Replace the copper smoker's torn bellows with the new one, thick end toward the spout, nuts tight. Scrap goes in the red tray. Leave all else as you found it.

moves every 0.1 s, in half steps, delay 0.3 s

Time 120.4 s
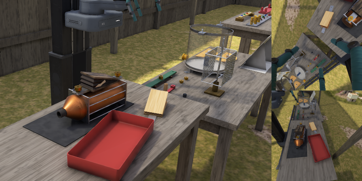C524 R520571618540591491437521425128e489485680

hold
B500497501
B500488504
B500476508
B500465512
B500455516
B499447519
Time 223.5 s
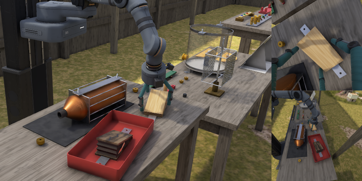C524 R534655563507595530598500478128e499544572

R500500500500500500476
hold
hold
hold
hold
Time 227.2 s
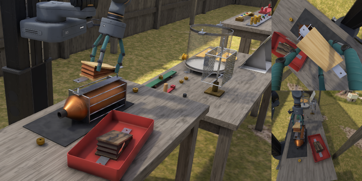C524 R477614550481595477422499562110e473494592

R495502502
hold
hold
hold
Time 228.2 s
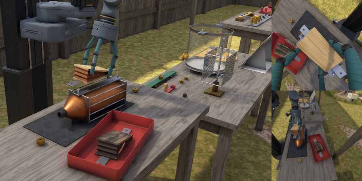C524 R471617549481595476420499560110e470494590

R528504482
R522502486
R515500492
R508500497
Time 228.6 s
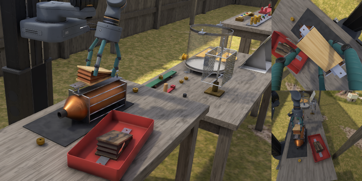C524 R476617546481595476420499560110e472495588

hold
hold
hold
R498502499
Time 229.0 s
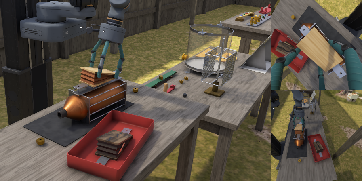C524 R478618545481595476420499560110e474497587

R498506499
R500508500500502500500
R500508500
R500508500
R500510500
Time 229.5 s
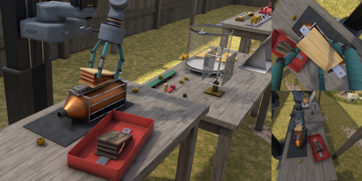C524 R478619545481595476420499560110e475497586

R500510500
R500508500
R500508500
R500508500
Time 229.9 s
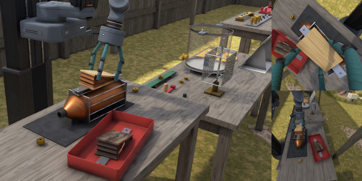C524 R478621545481595476421499561110e476498585

R500508500
R500510500
hold
R500500500500500500500
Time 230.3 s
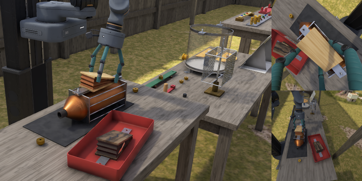C524 R478623545481595476421499561110e477500584

hold
hold
hold
hold
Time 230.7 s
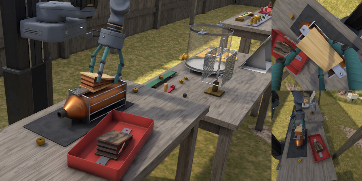C524 R478623545481595475421500561110e477500584

hold
R500500500501500498516
hold
hold
R500500500502500501500
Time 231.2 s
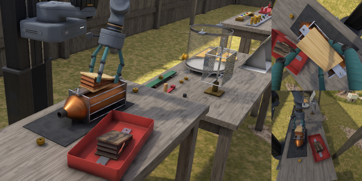C524 R478623545481595475421500561110e477500584

hold
hold
hold
R503488504
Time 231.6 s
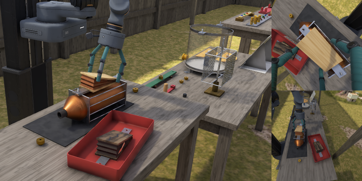C524 R478623545481595476420499561126e477500584

R506472507
R507458512
R508450515
R509456513
